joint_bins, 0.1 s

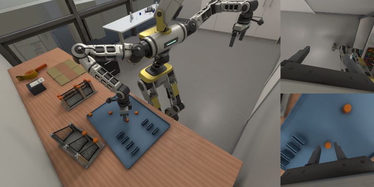R joints 48 118 -85 137 -110 62 146, 165 -448 875, -7 -15 -99, -89 46 -1, 42. L joints 39 103 -24 116 106 -99 21, 300 431 1069, 0 0 -100, 0 -100 0, 110. Torso joints 417. Base. Camera 676 -583 1551, -63 34 -70, 58 80 -13

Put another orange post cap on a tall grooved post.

128 127 128 128 127 128 129 98 128 128 128 128 128 128 128 255 128 128 128 128
